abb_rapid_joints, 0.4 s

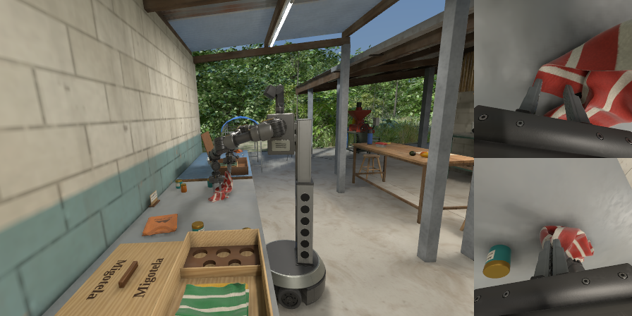R joints 80 30 -97 106 -60 -4 104, 477 -96 136, -2 38 -93, -85 48 21, 2. L joints 77 -1 -113 62 -64 -1 76, 548 50 16, 0 0 -100, -98 -19 0, 37. Torso joints 819. Base. Camera 25 1670 602, 21 -96 -19, -98 -20 -5
T_ROB_R: MoveAbsJ [80.4,29.7,-97.2,105.7,-59.6,-4.0,104.0], vmax, fine, tool0;
T_ROB_R: g_MoveTo 2.4;
T_ROB_L: MoveAbsJ [76.6,-0.8,-112.9,61.5,-63.8,-1.5,75.9], vmax, fine, tool0;
T_ROB_L: g_MoveTo 36.6;
Set_torso [819.1];
Set_base [0.0,0.0,0.0];

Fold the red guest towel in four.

T_ROB_R: MoveAbsJ [80.4,29.6,-97.3,105.6,-59.6,-4.0,103.9], vmax, fine, tool0;
T_ROB_R: g_MoveTo 1.5;
T_ROB_L: MoveAbsJ [76.3,-0.9,-113.2,61.0,-63.5,-1.3,75.1], vmax, fine, tool0;
